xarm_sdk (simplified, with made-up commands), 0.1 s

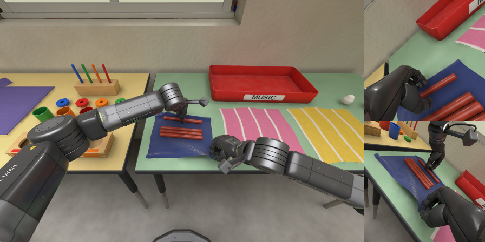R 411 -125 21, 3 12 -99, 93 37 8, 0, tips 15 45 122, 21 56 125, 4 55 124, -13 52 122, -27 54 109. L 605 -5 30, -1 -4 -100, -99 14 0, 34, tips 15 -23 124, 21 -71 125, 4 -72 125, -13 -72 122, -28 -75 109. Base. Head 0 40. Camera 141 -1 512, 68 0 -74, 0 -100 0
right.set_servo_cartesian([410.9, -124.6, 21.1, 175.7, -5.9, 112.3])
right.set_gripper_position(0)
right.move_thumb(14.8, 44.7, 121.8)
right.move_index(20.9, 56.2, 124.8)
right.move_middle(4.0, 54.8, 124.1)
right.move_ring(-12.5, 52.2, 121.7)
right.move_little(-27.1, 54.2, 109.1)
left.set_servo_cartesian([604.7, -5.3, 29.8, 179.8, -2.2, -98.0])
left.set_gripper_position(300)
left.move_thumb(15.0, -22.8, 124.0)
left.move_index(20.9, -71.4, 125.4)
left.move_middle(4.1, -72.0, 125.4)
left.move_ring(-12.7, -72.3, 121.7)
left.move_little(-28.0, -74.9, 109.1)
base.move(0.0, 0.0, 0.0)
head.move(0.0, 40.0)

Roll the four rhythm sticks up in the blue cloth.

right.set_servo_cartesian([410.7, -124.7, 21.0, 175.7, -5.9, 112.3])
right.move_thumb(16.0, 50.0, 119.8)
right.move_index(20.2, 51.3, 123.4)
right.move_middle(4.0, 54.4, 124.0)
right.move_ring(-12.5, 53.0, 121.7)
right.move_little(-27.0, 54.2, 109.1)
left.set_servo_cartesian([604.9, -5.8, 22.2, 179.9, -2.3, -97.9])
left.set_gripper_position(302)
left.move_thumb(15.1, -22.2, 123.9)
left.move_index(20.9, -71.7, 125.4)
left.move_middle(4.1, -71.4, 125.0)
left.move_ring(-12.7, -72.7, 121.7)
left.move_little(-28.0, -75.1, 109.1)
